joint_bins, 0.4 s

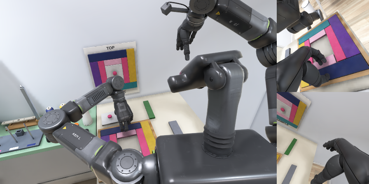R joints 145 12 -70 79 -88 112 -112, 438 -5 412, 0 0 -100, 100 0 0, 96, tips 15 -12 123, 21 106 124, 4 106 125, -13 107 122, -28 104 102. L joints 107 58 -87 103 119 -106 -109, 421 282 55, 18 6 -98, 92 35 19, 33, tips 15 -23 124, 24 -72 126, 6 -71 125, -10 -40 65, -21 -39 58. Torso joints 151. Base. Camera -177 178 640, 84 1 -55, -3 -100 -7

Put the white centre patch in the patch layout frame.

128 128 128 128 128 128 128 255 128 128 128 128 128 128 128 128 128 128 128 128 128 128 128 127 121 124 72 136 126 132 89 128 128 128 128 128 128 128 128 128 128 128 128 128 128 129 128 128 128 128
